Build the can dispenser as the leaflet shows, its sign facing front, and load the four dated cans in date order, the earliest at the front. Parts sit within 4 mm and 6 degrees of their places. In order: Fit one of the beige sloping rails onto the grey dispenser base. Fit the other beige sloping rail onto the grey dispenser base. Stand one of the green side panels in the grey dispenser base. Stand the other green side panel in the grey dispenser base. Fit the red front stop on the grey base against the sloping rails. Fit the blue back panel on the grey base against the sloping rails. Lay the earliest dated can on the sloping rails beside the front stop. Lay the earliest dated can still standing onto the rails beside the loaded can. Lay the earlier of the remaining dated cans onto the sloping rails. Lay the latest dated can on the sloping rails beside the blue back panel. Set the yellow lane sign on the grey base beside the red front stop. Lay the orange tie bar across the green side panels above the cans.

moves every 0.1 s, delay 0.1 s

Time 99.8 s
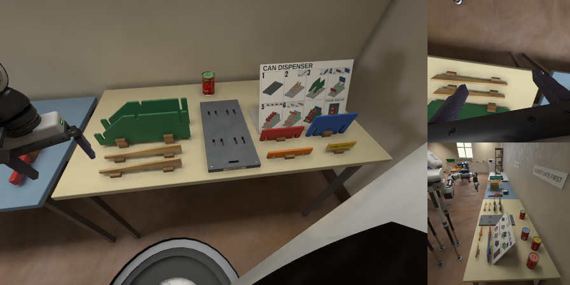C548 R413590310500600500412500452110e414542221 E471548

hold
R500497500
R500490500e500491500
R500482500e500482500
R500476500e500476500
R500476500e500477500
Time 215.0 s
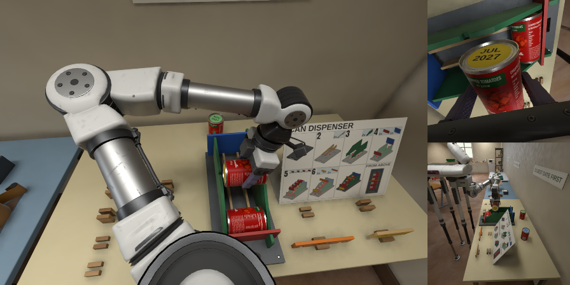C548 R523610318472596498508500400074e450543314 E495548

hold
R500499500
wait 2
R501505501500499499500
R501513503501498499500
R501522503
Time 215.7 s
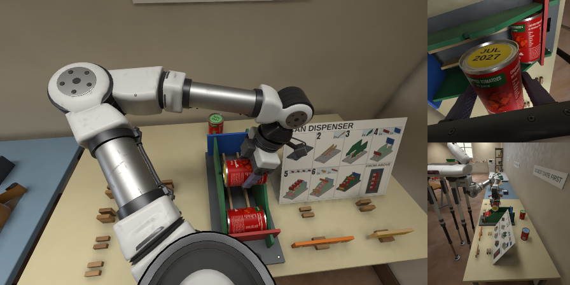C548 R523610318472596498508500400074e451544314 E495548

R500527501
R500531500
R500533500
R500534500
R500534500
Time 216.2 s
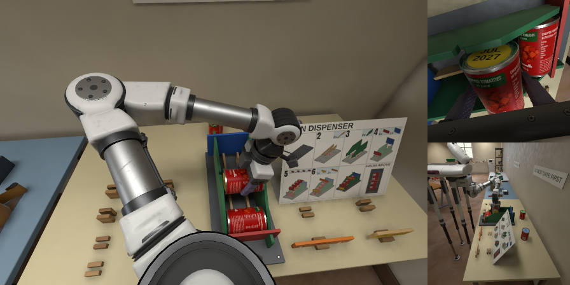C548 R524625319472596498509500400074e452550318 E495548

R500532500e502521508
R500528500e502519507
R501521500
R501514500
R500507500
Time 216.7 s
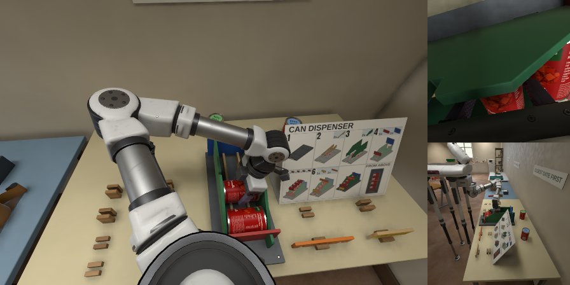C548 R524641319472596498509500400074e453559321 E495548

R500501500
hold
hold
R500502500500500500510
R500502500500500500507
hold
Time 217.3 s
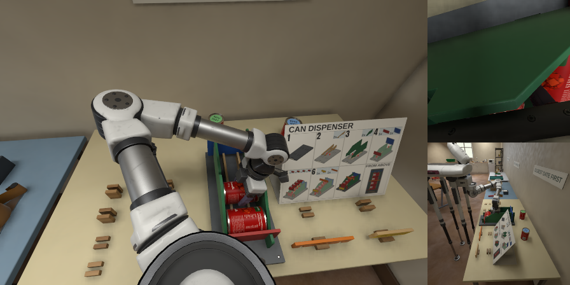C548 R524642319472596498509501400074e453560322 E495548

hold
R500493500
R500480500
R500468501500500498500
R500459502500500495500
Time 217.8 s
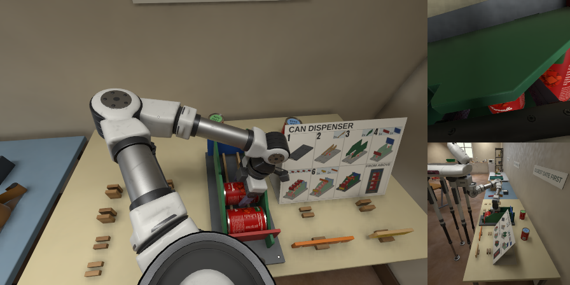C548 R524640319472596498509501400081e453558321 E495548

R499459509500500491500
R498464519501500486500
R495473532502500482500
R492482543502500481500
R490488550502500481500
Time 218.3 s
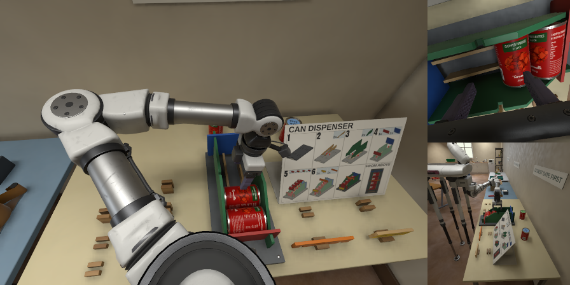C548 R523622326491600500509500400081e440555310 E495548

R490491554502500481500
R490492555502500481500
R489493554502500482500
R489493554502499482500
R489492554502500481500
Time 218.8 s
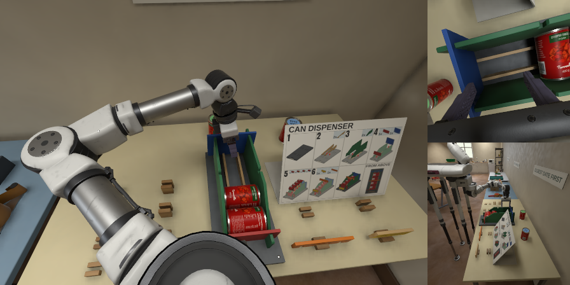C548 R518617353523597502509500400081e430569302 E495548

R489491554502500481500
R489491554503500481500
R490491554503499482500
R489491554502499482500
R490494551502500481500
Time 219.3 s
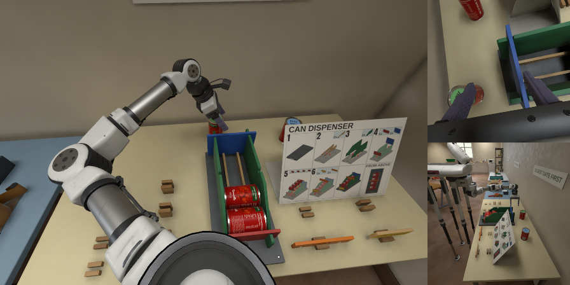C548 R512612380553585505510500400081e431583305 E495548

R491500547503500481500
R493508540503500481500
R495514534502499481500
R496523527502499481500
R497531520502500481500
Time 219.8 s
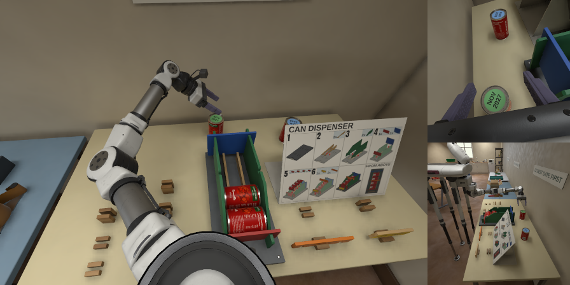C548 R508614403578562507509500400081e441595312 E495548

R499533513502500483500
R500530507502499486500
R501521503501499491500
R500511501
R500502500
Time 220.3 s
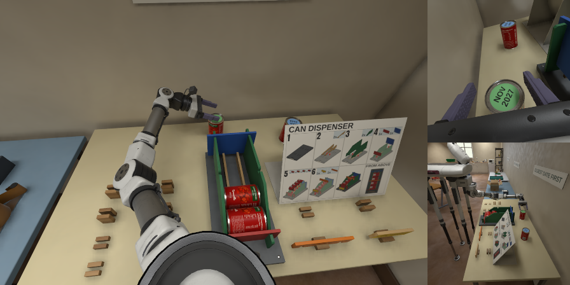C548 R507628409591539509510500401081e449609313 E495548

hold
hold
R502515499500500501511
R503531498
R502543498
R500543499
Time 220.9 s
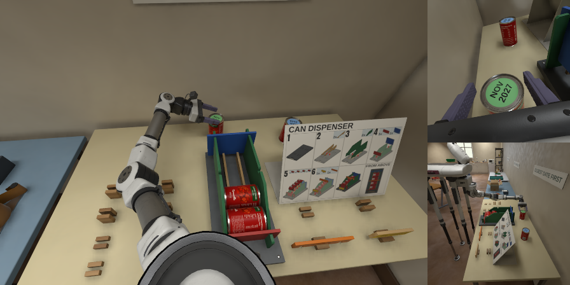C548 R508634408591539509510500400081e450612313 E495548

R500537500
R500527500
R500514500
hold
hold
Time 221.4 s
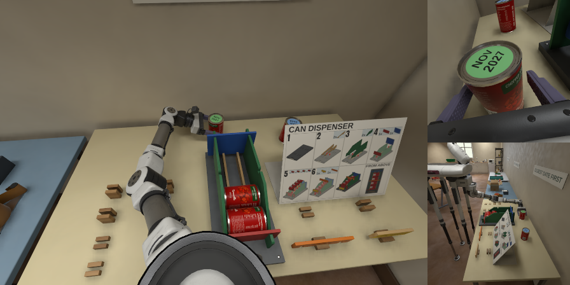C548 R508650408591539509510500400092e454617313 E495548

R500500500
hold
R500500500500500500460
R500500500500500500460
R500500500500500500460
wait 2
R500500500500500500460
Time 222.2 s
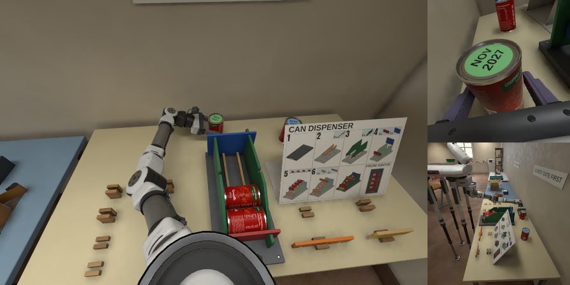C548 R508651408591540509510500400075e454617313 E495548

R500500500500500500490
R500500500500500500490
R500492500500500502490
R500479500500500504500
R499462499499501508500
R499451497499501514500
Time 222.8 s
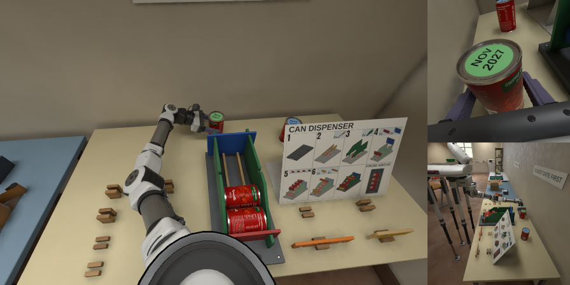C548 R508646408590543509510500400074e452616312 E495548

R499447494498500518500
R500449491498500519500
R500454487498500520500
R502457484498500520500
R503461481498500520500
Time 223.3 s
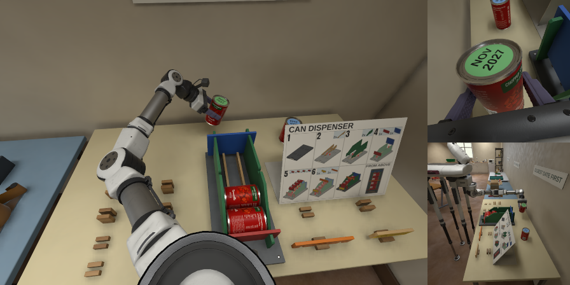C548 R508622404571570507510500400074e443597314 E495548

R504463478498501519500
R505468473498501520500
R505472469498500520500
R507477464498500520500
R508482460498500520500
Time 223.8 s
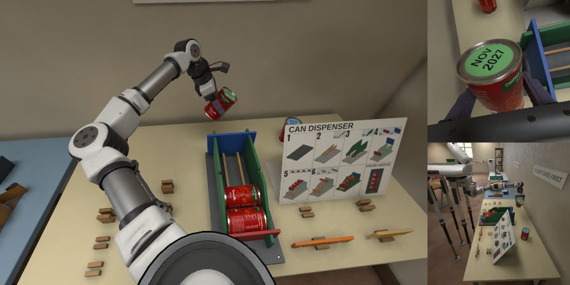C548 R510606391542591504510500400074e440575313 E495548

R510487455498500520500
R512492450498500520500
R514496445497501520500
R514498443497501520500
R514499443497500520500
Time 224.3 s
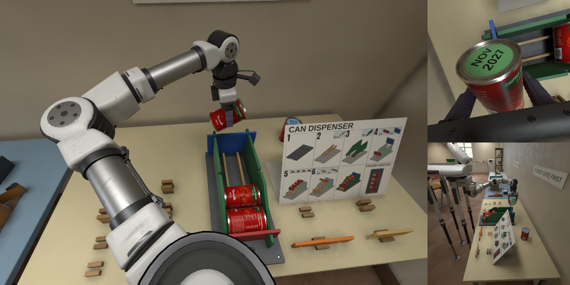C548 R515602369511599502510501400074e440557311 E495548

R514500443498500520500
R514505447498500520500
R512511454497500520500
R508518466497500518500
R503522480498500515500
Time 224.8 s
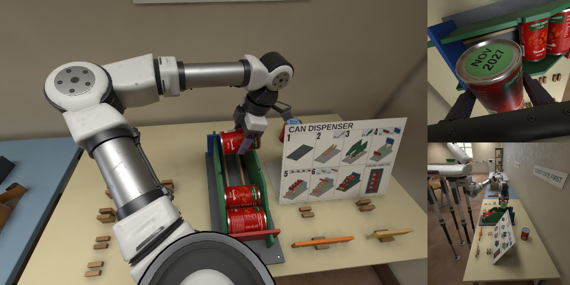C548 R521605341473596498510500400074e450543314 E495548

R501518491499500510500
R500509497
hold
hold
hold
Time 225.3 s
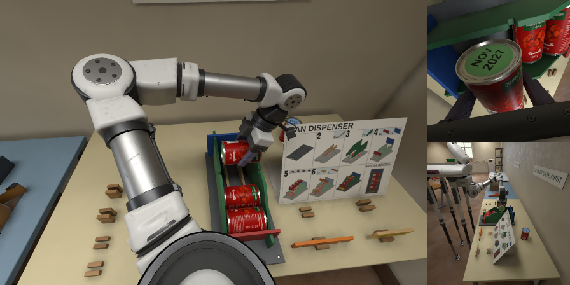C548 R522611337461592497510500400074e458541318 E495548

R499505501
R498512502499500501500
R498520502
R500524501
R500528500
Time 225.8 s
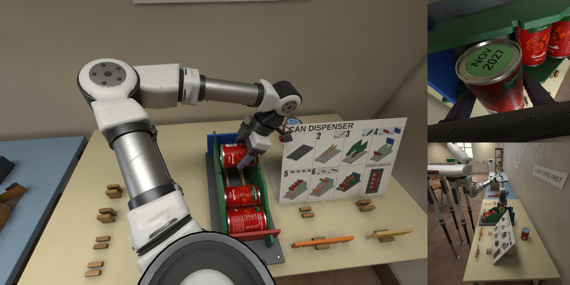C548 R521617338461592496510500400074e458544319 E495548

R500531500
R500533500
R500533500
R500529500
R500525500
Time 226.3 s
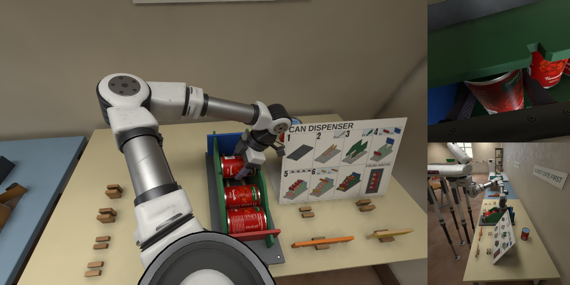C548 R521634337461592496509499400074e459552323 E495548

R500518500
R500513500
R501506499
hold
R500499500
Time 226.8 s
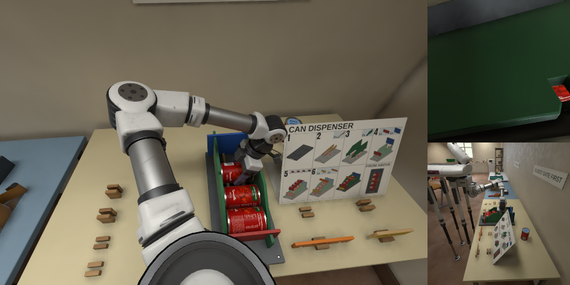C548 R521642337461592496509499400074e460557325 E495548

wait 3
R500500500500500500510
R500500500500500500506
hold
hold
R500498500
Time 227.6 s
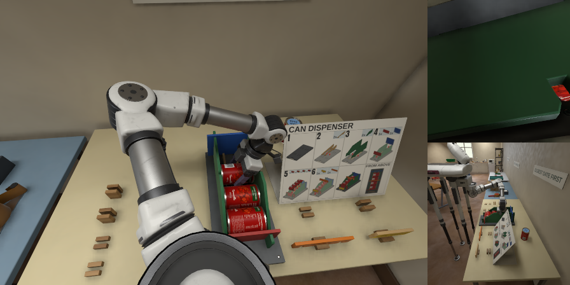C548 R521642337461592496509499400081e460557325 E495548

R500487500
R500474500e496489495
R501461500500500499500
R502455500500500497500
R505449502500501494500
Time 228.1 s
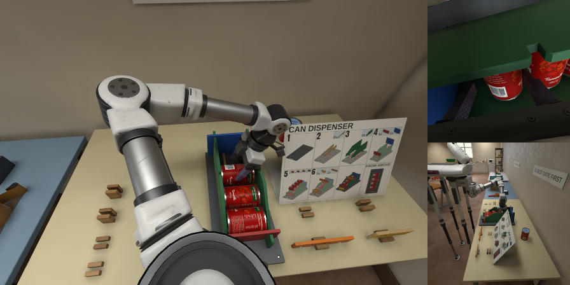C548 R521630338462592496509500400080e459553323 E495548

R508447506499502490500
R515447511499503488500
R521451517499503487500
R529458524500504486500
R535465529500504486500
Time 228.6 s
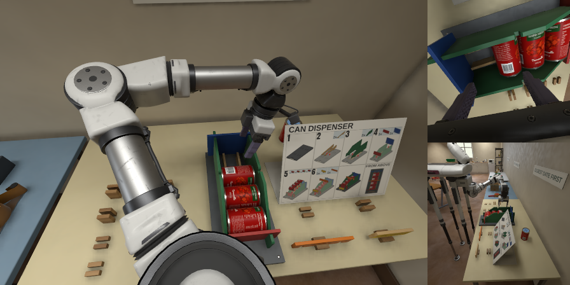C548 R528605343479598496505497400080e454544317 E495548

R540475534499503486500
R543483537499503487500
R544491538500503488500
R545496539500502489500
R545500539500502489500
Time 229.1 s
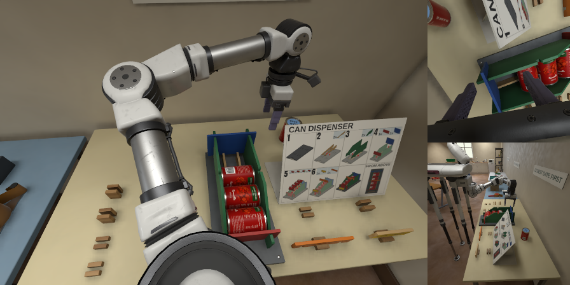C548 R546595359500600496499496400080e465547324 E495548

R545501540500502489500
R544502540501502489500
R545503540501502489500
R545507539501503489500
R544512538500503488500
